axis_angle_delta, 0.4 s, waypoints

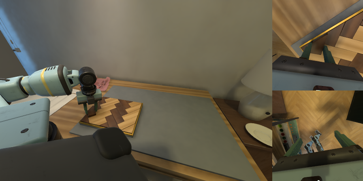R 287 -401 148, 1 -1 -100, -57 -82 0, 110. L 202 553 60, -13 8 -99, 99 -8 -14, 38. Base. Head 55 32. Camera 175 73 447, 49 70 -53, 82 -57 0

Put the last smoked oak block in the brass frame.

right position: 0.0 0.0 0.0
left position: -0.3 0.1 -0.4; rotation: -0.45 -0.89 0.01 7.1; gripper: 2.8
base: 0.0 0.0 0.0
head: -0.1 0.0
